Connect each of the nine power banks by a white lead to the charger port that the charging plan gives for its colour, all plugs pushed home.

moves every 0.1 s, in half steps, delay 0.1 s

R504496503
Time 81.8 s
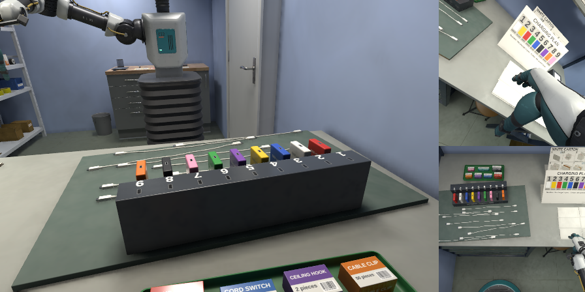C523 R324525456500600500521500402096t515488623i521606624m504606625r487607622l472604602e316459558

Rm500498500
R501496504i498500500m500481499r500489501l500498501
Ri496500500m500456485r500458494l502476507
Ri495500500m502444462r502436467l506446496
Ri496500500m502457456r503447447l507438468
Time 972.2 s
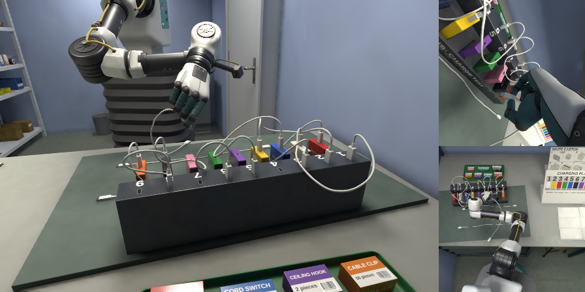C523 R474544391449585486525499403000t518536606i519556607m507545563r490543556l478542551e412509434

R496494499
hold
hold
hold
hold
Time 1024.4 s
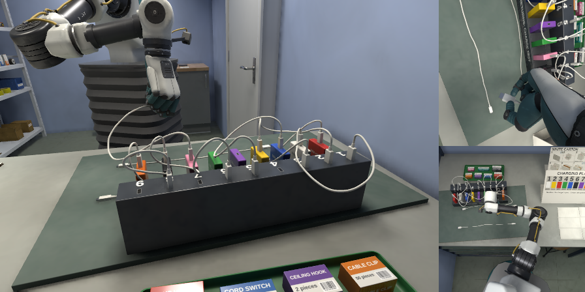C523 R453541413444580523560558445004t518533608i518559609m506545563r489543556l478542551e386500427

R498492500498502502500
hold
hold
hold
R502496502
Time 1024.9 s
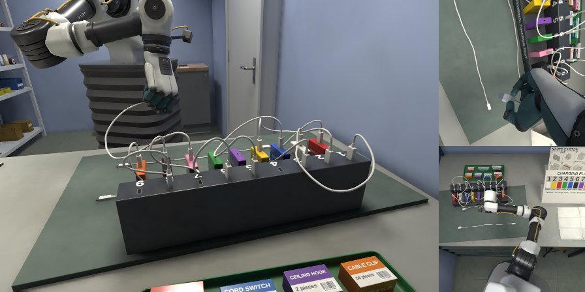C523 R453540413444579523559558443004t518533607i518559609m506545563r489543556l478542551e386500426

hold
hold
B502501500
B509505500
B519511500
B526515500
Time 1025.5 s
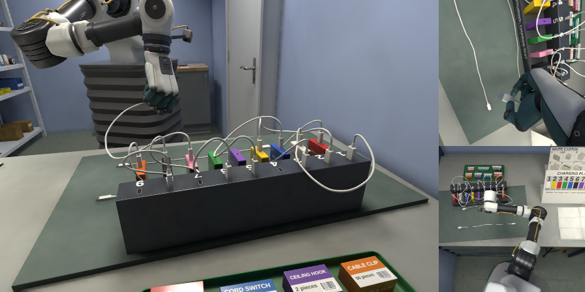C523 R454540413444580523559558444004t518533607i518559609m506545563r489543556l478542551e391500427

B524514500
R509500504500500502500 B514508500
R494498499
R481496494
hold
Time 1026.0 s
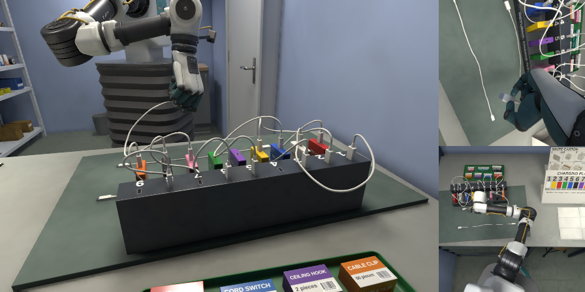C523 R467541416443579523558558443004t518533607i518559609m506545563r489543556l478542551e398498429

hold
hold
hold
hold
hold
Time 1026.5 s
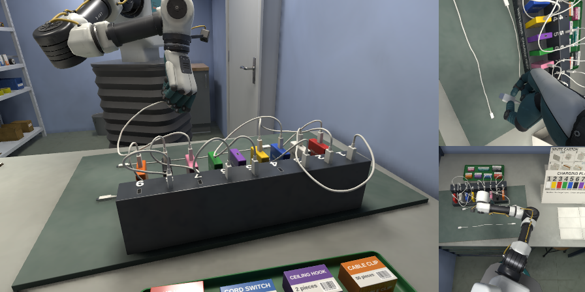C523 R465540416444579523558558443004t518533607i518559609m506545563r489543556l478542551e398500429

hold
hold
hold
hold
hold
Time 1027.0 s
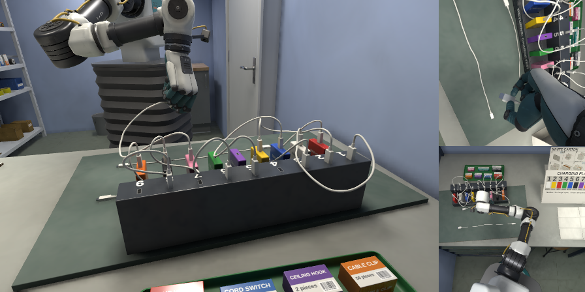C523 R464540416444579523559558443004t518533607i518559609m506545563r489543556l478542551e398500429

hold
R502502502
R502514502e498512498
R502530502e497524495
R500546502e497538495
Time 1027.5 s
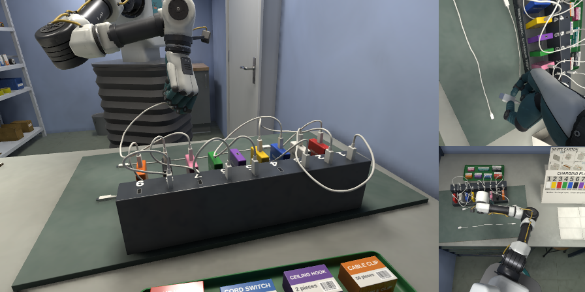C523 R465543416444579523559558443004t518533607i518559609m506545563r489543556l478542551e398503430

R502550502e500546500
R502546502e498540498
R502540502e497530493
R502536502e496522489
R502538502e496518489
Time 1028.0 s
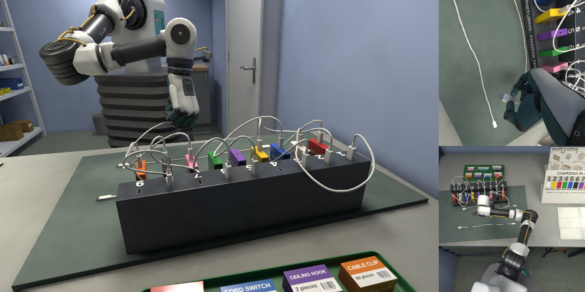C523 R465555416444579523558558443004t518533607i518559609m506545563r489543556l478542551e398513429

R502538502e494514487
R500536502e495508485
R502532502e495500485
R502522502e494466477
Re494448477
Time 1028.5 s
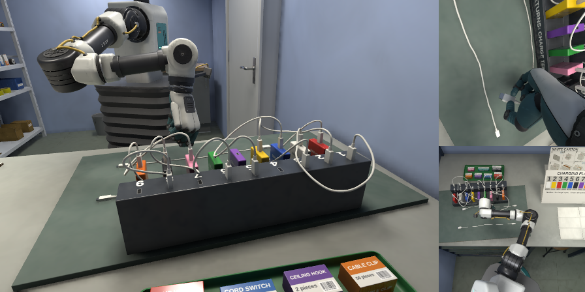C523 R465565416444579523558558443004t518533607i518559609m506545563r489543556l478542551e396513425

hold
hold
hold
hold
R500498498
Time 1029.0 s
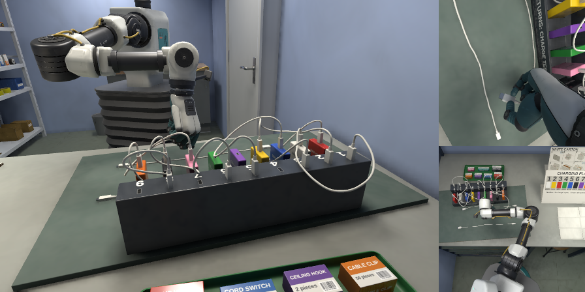C523 R465565416444579523559558443004t518533607i518559609m506545563r489543556l478542551e396509423

R507486485498500498500
R514470468495498495500
R521452451493496493500
R523440441492496490500
R523430433492496488500
